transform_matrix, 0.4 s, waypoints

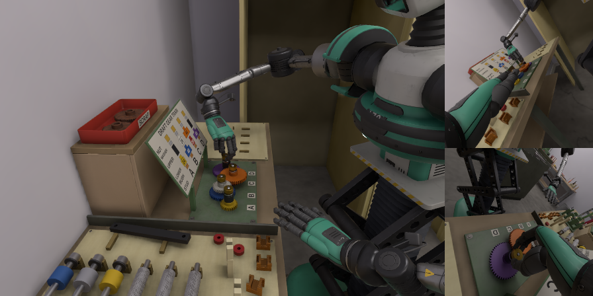R 421 -307 79, 0 0 -100, -36 93 0, 19, tips 15 30 124, 24 63 125, 6 65 126, -10 40 59, -21 40 53. L 318 108 51, 15 -44 -88, -31 83 -47, 30, tips 55 -104 74, 27 -144 97, 4 -153 102, -17 -145 98, -40 -122 85. Base. Camera 578 510 547, -15 -87 -47, -98 19 -3
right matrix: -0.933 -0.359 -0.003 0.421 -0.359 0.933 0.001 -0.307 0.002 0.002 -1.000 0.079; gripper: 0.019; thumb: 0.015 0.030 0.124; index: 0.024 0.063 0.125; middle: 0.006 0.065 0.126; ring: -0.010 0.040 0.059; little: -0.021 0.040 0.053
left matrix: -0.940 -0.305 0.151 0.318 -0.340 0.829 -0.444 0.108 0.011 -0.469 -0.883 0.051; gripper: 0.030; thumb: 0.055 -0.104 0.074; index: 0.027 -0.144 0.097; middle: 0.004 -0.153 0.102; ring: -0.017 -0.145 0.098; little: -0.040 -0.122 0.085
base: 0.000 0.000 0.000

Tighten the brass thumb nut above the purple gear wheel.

right matrix: -0.841 0.540 0.005 0.421 0.540 0.841 0.001 -0.306 -0.003 0.004 -1.000 0.077; gripper: 0.003; thumb: 0.016 0.044 0.121; index: 0.023 0.058 0.123; middle: 0.006 0.057 0.122; ring: -0.010 0.042 0.057; little: -0.021 0.041 0.052
left matrix: -0.940 -0.306 0.151 0.318 -0.340 0.829 -0.444 0.108 0.011 -0.469 -0.883 0.050; gripper: 0.029; thumb: 0.056 -0.104 0.074; index: 0.027 -0.143 0.097
